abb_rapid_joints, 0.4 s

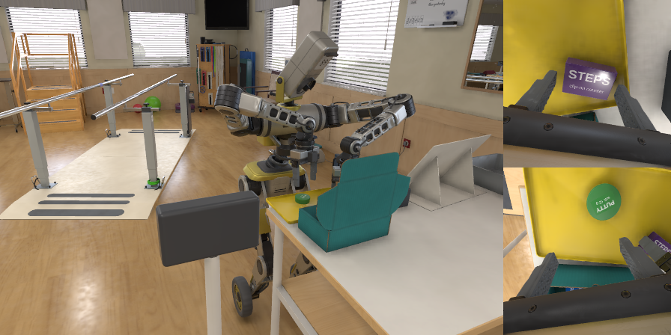R joints 122 27 -112 126 105 -68 70, 325 -63 918, 9 2 -100, -37 93 -1, 86. L joints 110 32 -121 122 92 -63 60, 356 101 832, 5 -3 -100, 43 90 -1, 81. Torso joints 329. Base. Camera 1340 -657 1399, -88 33 -35, 35 94 1
T_ROB_R: MoveAbsJ [121.8,26.8,-111.9,125.7,105.1,-68.1,69.8], vmax, fine, tool0;
T_ROB_R: g_MoveTo 85.7;
T_ROB_L: MoveAbsJ [110.1,31.8,-120.7,121.6,92.3,-62.8,59.5], vmax, fine, tool0;
T_ROB_L: g_MoveTo 80.8;
Set_torso [328.5];
Set_base [0.0,0.0,0.0];

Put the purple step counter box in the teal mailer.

T_ROB_R: MoveAbsJ [122.7,22.7,-109.5,134.3,105.9,-64.9,75.0], vmax, fine, tool0;
T_ROB_L: MoveAbsJ [108.7,31.2,-121.6,121.1,90.5,-61.7,60.3], vmax, fine, tool0;
T_ROB_L: g_MoveTo 77.8;
